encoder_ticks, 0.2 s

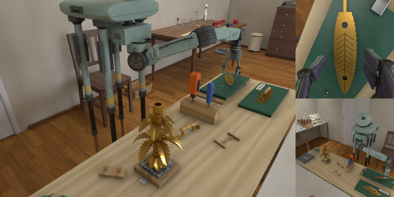R joints -23 114 -107 73 -62 82 -28, 548 520 846, 0 0 -100, 88 48 0, 70. Torso joints 576. Base. Camera 1016 -814 1367, -59 65 -48, 75 67 -1
1787,3340,827,2883,1342,2977,1729,70,576,0,0,2048

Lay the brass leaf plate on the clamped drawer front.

1792,3316,841,2888,1315,2978,1733,66,576,0,0,2048
